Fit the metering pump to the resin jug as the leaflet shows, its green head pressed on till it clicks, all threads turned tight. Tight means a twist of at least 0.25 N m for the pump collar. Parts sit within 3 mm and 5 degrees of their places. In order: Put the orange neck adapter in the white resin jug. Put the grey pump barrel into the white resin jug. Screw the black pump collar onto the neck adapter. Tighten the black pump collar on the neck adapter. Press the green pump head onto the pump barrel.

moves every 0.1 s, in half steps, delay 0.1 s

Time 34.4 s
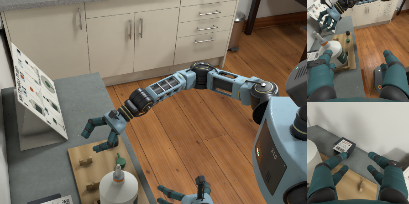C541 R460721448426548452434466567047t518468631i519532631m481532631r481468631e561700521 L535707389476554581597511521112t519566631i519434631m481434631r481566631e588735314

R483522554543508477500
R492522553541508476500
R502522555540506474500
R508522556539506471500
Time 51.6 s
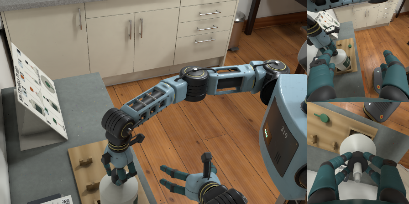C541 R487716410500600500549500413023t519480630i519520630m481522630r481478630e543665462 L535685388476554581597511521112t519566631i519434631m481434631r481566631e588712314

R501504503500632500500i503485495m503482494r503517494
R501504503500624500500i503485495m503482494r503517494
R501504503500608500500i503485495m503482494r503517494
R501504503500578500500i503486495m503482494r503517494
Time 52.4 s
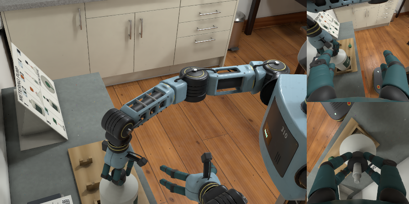C541 R487716409500600500452500412023t519480630i519520630m481522630r481478630e543666462 L535685388476554581597511521112t519566631i519434631m481434631r481566631e588712314

Ri503486495m503482494r503517494
Ri503486495m503482494r503517494
R502502505i503486495m503482494r503517494
R502500505t499507498i503489497m502487496r503513496
Rt500502499i501496499m501495499r501504499
Rt500499500i500501500m500501500r500499500
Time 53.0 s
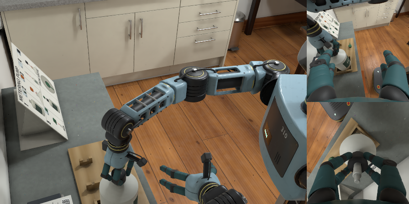C541 R487716410500600500451500413024t519480630i519520630m481522630r481478630e543666462 L535685388476554581597511521112t519566631i519434631m481434631r481566631e588712314

Rt500497500i500503500m500503500r500497500
R503500503t500495500i500505500m500505500r500495500
Rt500490500i500509500m500508500r500491500
Rt499490501i500510501m500508501r500493501
Rt499494501i500507501m500504501r500496501
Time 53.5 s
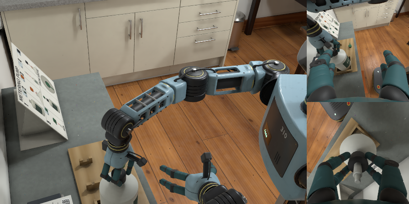C541 R487716410500600500452500413038t519472630i519527631m481529630r481471630e543666463 L534685388476554581597511521112t519566631i519434631m481434631r481566631e588712314

Rt500498501i500503501
hold
Rt500501500i500499500
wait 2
R503498503500474500500m500499500
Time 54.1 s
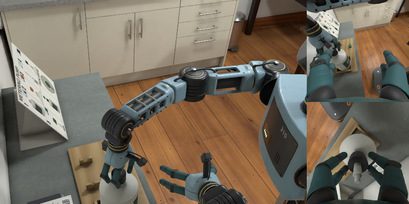C541 R487716410500600500452500412046t519469631i519531631m481531631r481469631e543666463 L535685388476554581597511521112t519566631i519434631m481434631r481566631e588712314

R503498503500446500500
R503498503500412500500
R504498502500390500500
R504498502500376500500
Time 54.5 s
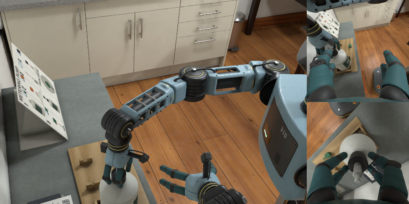C541 R487716410500600500483500401046t518469631i519531631m481531631r481469631e543665463 L535685388476554581597511521112t519566631i519434631m481434631r481566631e588712314

R504498502500370500500
R503498503500368500500
R503498503500368500500
R503500503500368500500
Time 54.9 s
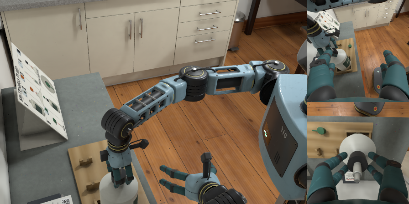C541 R487716410500600500555500417046t518469631i519531631m481531631r481469631e543665463 L535685388476554581597511521112t519566631i519434631m481434631r481566631e588712314

R504500502500368500500
R504500502500366500500
R504498502500366500500
R504498502500368500500
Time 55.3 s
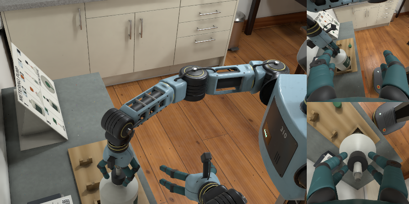C541 R487716410500600500598500479046t518469631i519531631m481531631r481469631e543665462 L535685388476554581597511521112t519566631i519434631m481434631r481566631e588712314

R504498502500368500500
R504498502500368500500
R503498503499368502500
R503498503497368501500
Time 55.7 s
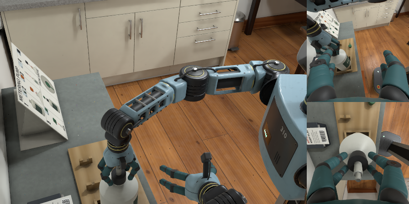C541 R487716409500600500585499553046t518469631i519531631m481531631r481469631e543664462 L535685388476554581597511521112t519566631i519434631m481434631r481566631e588712314

R503498503500368500500
R503498503500368500500
R504498502500368500500
R504498502500368500500
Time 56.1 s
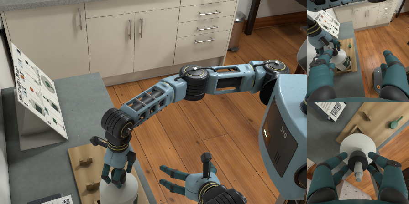C541 R487716410500600500524500597046t518469631i519531631m481531631r481469631e543664462 L535685388476554581597511521112t519566631i519434631m481434631r481566631e588712314

R504500502500366500500
R504500502500366500500
R504498502498368499500
R503498503498368499500
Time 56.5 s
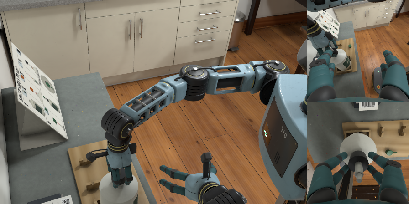C541 R487716409500600501449500586046t518469631i519531631m481531631r481469631e543664462 L535685388476554581597511521112t519566631i519434631m481434631r481566631e588712314

R503498503498368499500
R503498503499368502500
R504498502499368502500
R504498502500368500500
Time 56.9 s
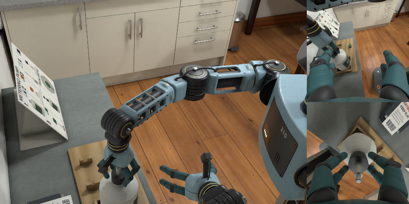C541 R487716409500600500404500527046t518469631i519531631m481531631r481469631e543664463 L535685388476554581597511521112t519566631i519434631m481434631r481566631e588712314

R503498503500370500500
R503498503500384500500
R503498503500406500500
R503498503500440500500
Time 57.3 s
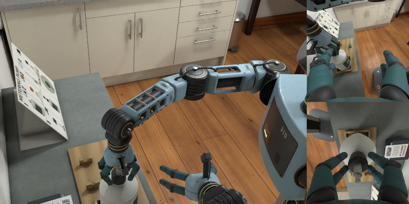C541 R487716409500600500410500456046t518469631i519531631m481531631r481469631e543664463 L535685388476554581597511521112t519566631i519434631m481434631r481566631e588712314

R504500502500470500500
hold
Rt500505500i500495500m500495500r500505500
R503498503
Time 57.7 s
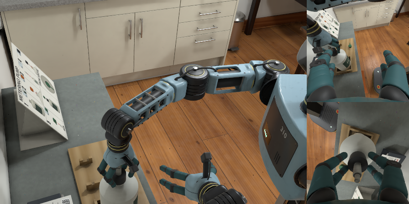C541 R487716409500600500420500440046t518469631i519531631m481531631r481469631e543664462 L535685388476554581597511521112t519566631i519434631m481434631r481566631e588712314

Rt500505500i500494500m500495500r500505500
Rt500505500i500494500m500494500r500505500
Rt500505500i500495500r500505500
Rt500504499i500494499m500494499r500506499
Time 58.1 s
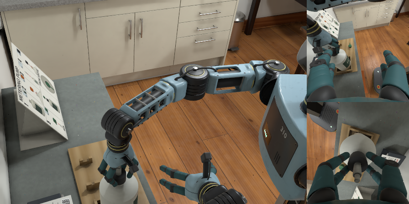C541 R487716409500600500420500440032t518476631i519524631m481525631r481475631e543664462 L535685388476554581597511521112t519566631i519434631m481434631r481566631e588712314

Rt500509497i500486495m500485495r500514495
Ri500486495m500484495r500515495
R504498502500504500500t500506498i500489496m500487496r500513496
R504498502500526500500i500492497r500511497
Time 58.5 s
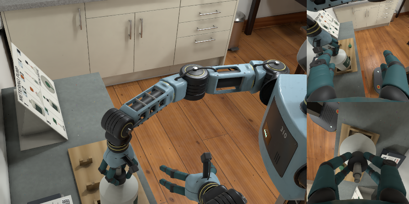C541 R487716409500600500420500440024t519479630i519520630m481522631r481477631e543664462 L535685388476554581597511521112t519566631i519434631m481434631r481566631e588712314

R504498502500554500500t500505499m500489497
R504498502500588500500i500492498
R504498502500612500500t500504499
R504498502499628502500t500505498i500491497m500487496r500512496
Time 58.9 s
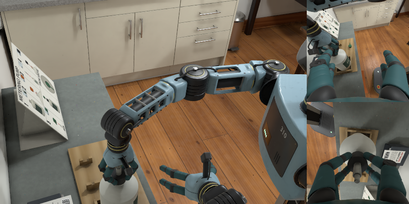C541 R487716409500600500405500470025t519479630i519520630m481523631r481477631e543664462 L535685388476554581597511521112t519566631i519434631m481434631r481566631e588712314

R504498502499634502500t500506498i500489496m500486495r500513496
R505498502499636502500i500488496m500485495r500514496
R505498502500636500500t500506498m500484495
R505498502500636500500t500507498i500488496r500515495
